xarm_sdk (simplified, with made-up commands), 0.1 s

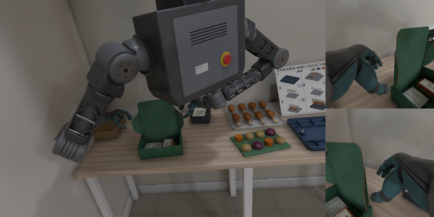R 278 -126 176, 48 49 -72, 87 -35 34, 52, tips 15 13 125, 24 80 126, 6 80 125, -10 40 66. L 457 146 170, -32 -55 -77, -53 78 -33, 53, tips 15 -13 124, 24 -81 126, 6 -80 125, -10 -40 66. Base. Camera -523 441 680, 79 -44 -42, -55 -82 -18
right.set_servo_cartesian([278.3, -125.7, 176.2, 154.6, -37.0, 83.8])
right.set_gripper_position(461)
right.move_thumb(15.3, 13.1, 124.5)
right.move_index(23.8, 80.0, 125.6)
right.move_middle(6.3, 80.3, 125.5)
right.move_ring(-10.3, 39.9, 65.9)
left.set_servo_cartesian([456.8, 145.7, 169.8, -156.8, -32.8, -159.0])
left.set_gripper_position(467)
left.move_thumb(14.8, -12.8, 124.0)
left.move_index(23.7, -80.8, 125.6)
left.move_middle(6.1, -80.4, 125.4)
left.move_ring(-9.9, -40.4, 66.0)
base.move(0.0, 0.0, 0.0)

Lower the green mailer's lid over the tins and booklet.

right.set_servo_cartesian([278.2, -125.8, 176.1, 154.7, -37.0, 83.9])
right.set_gripper_position(460)
right.move_index(23.8, 79.7, 125.7)
right.move_middle(6.3, 80.4, 125.5)
right.move_ring(-10.3, 40.0, 66.0)
left.set_servo_cartesian([457.2, 108.6, 175.5, -155.1, -36.7, -158.9])
left.set_gripper_position(471)
left.move_thumb(14.7, -12.8, 124.0)
left.move_index(23.7, -80.6, 125.6)
left.move_middle(6.1, -80.4, 125.3)
left.move_ring(-9.9, -40.4, 66.1)
base.move(0.1, 0.0, 0.0)
